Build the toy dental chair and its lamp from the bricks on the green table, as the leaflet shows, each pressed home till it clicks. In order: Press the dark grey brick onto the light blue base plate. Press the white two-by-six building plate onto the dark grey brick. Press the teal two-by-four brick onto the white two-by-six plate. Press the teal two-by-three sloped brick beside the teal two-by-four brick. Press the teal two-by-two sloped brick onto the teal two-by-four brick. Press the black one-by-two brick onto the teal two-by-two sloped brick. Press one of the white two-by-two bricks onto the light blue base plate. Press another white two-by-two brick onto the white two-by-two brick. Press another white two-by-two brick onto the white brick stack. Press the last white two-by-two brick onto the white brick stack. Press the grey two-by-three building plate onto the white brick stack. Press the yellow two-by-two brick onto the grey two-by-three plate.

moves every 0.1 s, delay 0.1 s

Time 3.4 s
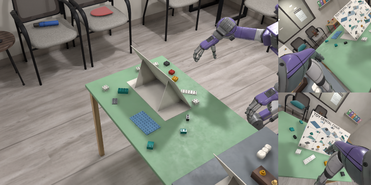C540 R598741614500600500402500478096t515488623i521606624m504606625r487607622e646732679 L641742504500600500598500522096t515512623i521394624m504394625r488393622e709733461

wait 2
R501501497498500499500
R503502493496499497500e501499502
R505504489494498496500e501498502
R507504486491499494500e502498503
R510504481488499492500e502498503
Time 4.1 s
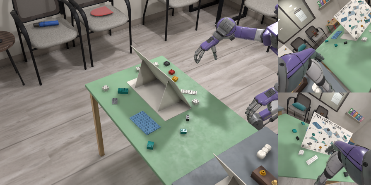C540 R599742611504600495403502477096t515488623i521606624m504606625r487607622e646732679 L641742504500600500598500522096t515512623i521394624m504394625r488393622e709733461

R512504478485499489500e503497504
R515503475482500486500e503497505
R518500472479501483500e504496506
R520496472477503480500e505498506
R521490471475505477500e505496506
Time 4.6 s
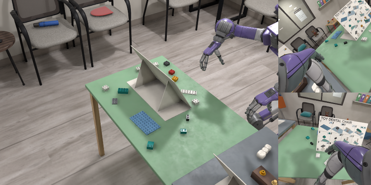C540 R607743597526590465405517473096t515488623i521606624m504606625r487607622e647730681 L641742504500600500598500522096t515512623i521394624m504394625r488393622e709733461

R520485471474507473500e505495507
R517479473472510469500e505495506
R511472477471513465500e507496508
R503466482470515460500e507495508
R491463488469518457500e508494509
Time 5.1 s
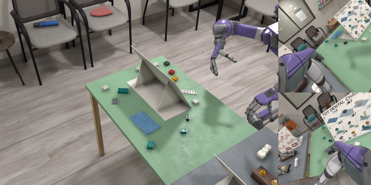C540 R618731580553538424420552470096t515488623i521606624m504606625r487607622e650728685 L641742504500600500598500522096t515512623i521394624m504394625r488393622e709733461

R479461494469521454500e509496510
R466462503469524450500e508496508
R455467512469525446500e508495508
R445474521468526442500e507495507
R437485530467527439500e506494506
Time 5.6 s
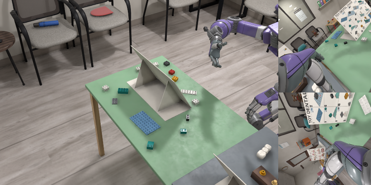C540 R603708578510452413469582452096t515488623i521606624m504606625r487607622e654725689 L641742504500600500598500522096t515512623i521394624m504394625r488393622e709733461

R433496540464528437500e505493505
R434506550462529438500
R438517559459530440500
R447526564458531444500
R458534567457532448500e505491504
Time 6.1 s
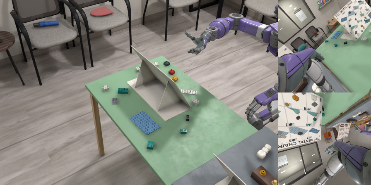C540 R563707605411460476510535407096t515488623i521606624m504606625r487607622e656722691 L641742504500600500598500522096t515512623i521394624m504394625r488393622e709733461

R472537565458533453500e505490504
R485539559459533458500e503490503
R495541555459534461500e505492504
R505536548463534467500e504493503
R512534541466534470500e504493503
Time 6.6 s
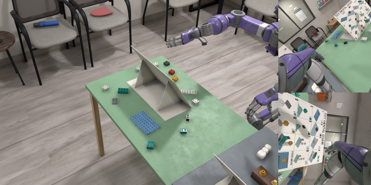C540 R550732641419550531451471418096t515488623i521606624m504606625r487607622e659717693 L641742504500600500598500522096t515512623i521394624m504394625r488393622e709733461

R516530533469532473500e501495501
R518525528473530476500e503495502
R520520522477527480500e504495503
R520516517480525482500e503496502
R518513513484522485500e501496501
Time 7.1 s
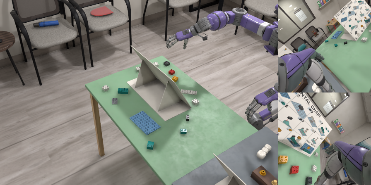C540 R561749659473594520405477481096t515488623i521606624m504606625r487607622e661714694 L641742504500600500598500522096t515512623i521394624m504394625r488393622e709733461

R515510509488518488500
R513507506491514490500
R510505504493510493500
R506503503496506496500
hold
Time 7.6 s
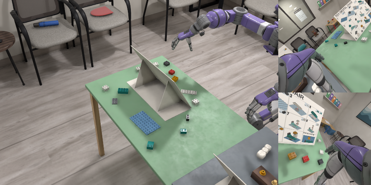C540 R570754663498600501401498516096t515488623i521606624m504606625r487607622e662713695 L641742504500600500598500522096t515512623i521394624m504394625r488393622e709733461

hold
R500500500500500500500
hold
Ri501500500r500487501
Ri502500500m501500500r500460494
Ri502500500m502500500r502439468
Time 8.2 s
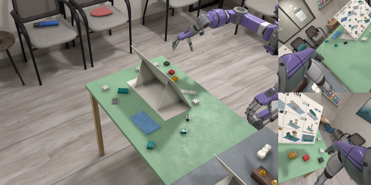C540 R571755663500600500402500518096t515488623i522606624m504606625r487598622e662713695 L641742504500600500598500522096t515512623i521394624m504394625r488393622e709733461

Rm502500500r503450451
Rr503477454
Rr501496475
hold
Rt500501500i501497501m500499500
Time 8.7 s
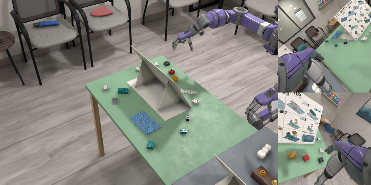C540 R571755663500600500402500518096t515488623i523606624m506606625r490540568e662713695 L641742504500600500598500522096t515512623i521394624m504394625r488393622e709733461

R496503501500503500500t500506501i501490501m500493500r500500499
R492509504500506500500t500512501i500485501m500488500
R487515507500510500500t500515501i500488500m500488500
R483519509500514500500t500513500i500489500m500488500
R481522510500516500500t500512500i500489500m500488500
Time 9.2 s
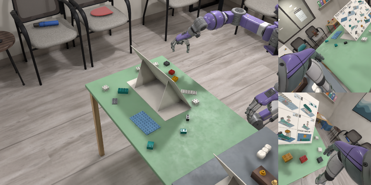C540 R567760666500600500404500529075t515502624i524590625m506594625r490540566e659714693 L641742504500600500598500522096t515512623i521394624m504394625r488393622e709733461

R481523510500516500500t500507500i500496500m500488500
R482522510500516500500t500506500i500496500m500495500e482503484
R482522510501516500500t500501500i500499500m501500500e482503482
R481520510501515501500t500508500i500495500m500498500r500500499e481505480
R481522510500516501500t500502500i500499500m500498500r499500500
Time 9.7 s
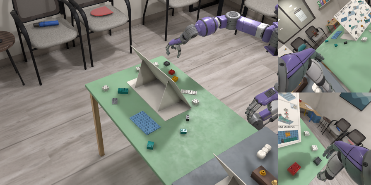C540 R556772671501600500418501557056t515512624i524581626m506583625r490540566e649716684 L641742504500600500598500522096t515512623i521394624m504394625r488393622e709733461

R482522510500515500500t500507499i500496499m500495499r500500499
R484521509501514500500t500498500i500501500m500499500r500500501
R488517506501510501500
R493514504500505501500
R497509502500502500500
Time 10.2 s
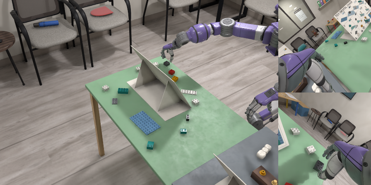C540 R548783676500600499434501575051t515514624i524580626m506580625r490540566e639721672 L641742504500600500598500522096t515512623i521394624m504394625r488393622e709733461

hold
R500501499
hold
hold
R500506500t500501500i500499500m500499500
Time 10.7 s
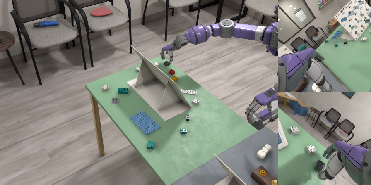C540 R548784676500600499435501576051t515514624i524580626m506580625r490540567e638723670 L641742504500600500598500522096t515512623i521394624m504394625r488393622e709733461

R500512499t500505500i500495500m500495500
R500513499
R500510500t500505500i500494500m500495500
Rt500504500i500494500m500495500
R500502500t500504500i500494500m500495500
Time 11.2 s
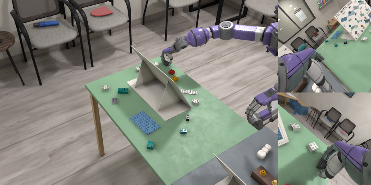C540 R548790676500600500435501576040t515519624i524574626m506574625r490540567e637725669 L641742504500600500598500522096t515512623i521394624m504394625r488393622e709733461

R500500500t500504500i500494500m500495500
Rt500504500i500494500m500495500
Rt500504500i500494500m500495500
Rt499500500i500498500m500495500
Rt500506499i499496499m500497499r500500499
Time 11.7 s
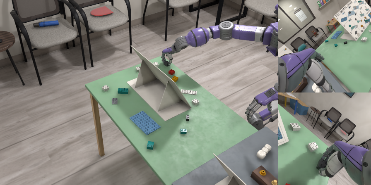C540 R548790676500600500434501576029t515522625i524566626m506567626r490540567e637725669 L641742504500600500598500522096t515512623i521394624m504394625r488393622e709733461

R500499500t502520495i499490497m500493497r500500497
R501490499t503533489i498485495m499488494
R502481495500498500500t504535487i498483494m499485493r500500497
R506480486500491500500i497482493m499484493r500500497
R511483476500484500500r500500497e511488520
R514488471500481500500r500500497e513489520
